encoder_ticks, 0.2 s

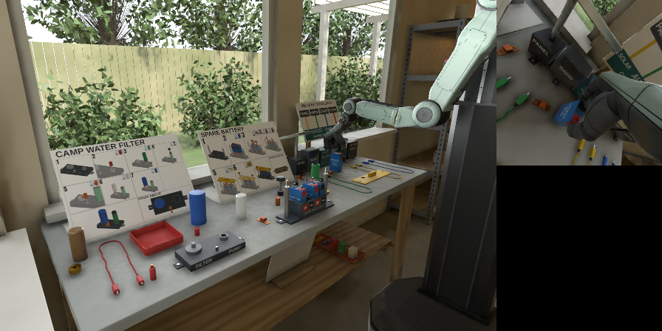R joints 94 16 81 -5 -69 -10, 26 -577 91, -18 16 -97, 4 -98 -17, 33, tips 20 20 148, 19 90 150, 8 53 86, -13 49 76. Torso joints 757. Base. Camera 1320 307 481, -61 -74 -28, -77 63 -1
3120,2235,2967,1988,1264,1934,33,20,20,148,19,90,150,8,53,86,-13,49,76,757,0,0,2048

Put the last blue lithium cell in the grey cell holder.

3120,2235,2976,1989,1255,1933,18,21,42,144,22,69,146,8,53,82,-13,49,74,757,0,0,2048
